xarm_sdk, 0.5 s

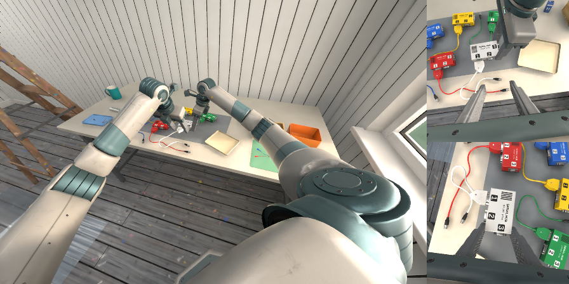R 740 -337 875, 24 20 -95, 65 -76 1, 59. L 657 -217 964, 25 -30 -92, -77 -64 0, 58. Camera 124 -48 1411, 58 -40 -71, -56 -83 0
right.set_servo_cartesian([740.4, -337.0, 875.4, 179.5, -18.2, 40.9])
right.set_gripper_position(394)
left.set_servo_cartesian([657.2, -217.0, 964.1, -179.8, -23.0, -50.5])
left.set_gripper_position(385)

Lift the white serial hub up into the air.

right.set_servo_cartesian([646.6, -356.7, 901.8, 180.2, -17.9, 40.2])
right.set_gripper_position(329)
left.set_servo_cartesian([652.2, -252.9, 963.1, -179.7, -23.3, -50.6])
left.set_gripper_position(365)
